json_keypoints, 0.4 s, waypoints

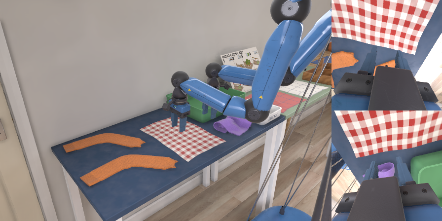R 434 188 935, 9 0 -100, 100 0 9, 45. L 434 386 934, 8 0 -100, -100 0 -8, 45. Base. Camera -361 1037 1477, 73 -54 -41, -61 -79 -4
{"right": {"points": [423.8, 187.6, 1054.3, 401.8, 187.7, 931.9, 466.6, 187.7, 937.6]}, "left": {"points": [424.1, 386.2, 1053.5, 401.8, 386.0, 931.2, 466.6, 386.0, 936.7]}, "base": [0.0, 0.0, 0.000]}

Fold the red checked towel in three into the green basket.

{"right": {"points": [422.1, 186.2, 1055.0, 400.4, 186.5, 932.6, 465.2, 186.5, 938.4]}, "left": {"points": [422.6, 384.8, 1054.7, 400.5, 384.9, 932.3, 465.3, 384.8, 937.9]}, "base": [11.1, 5.1, 0.025]}
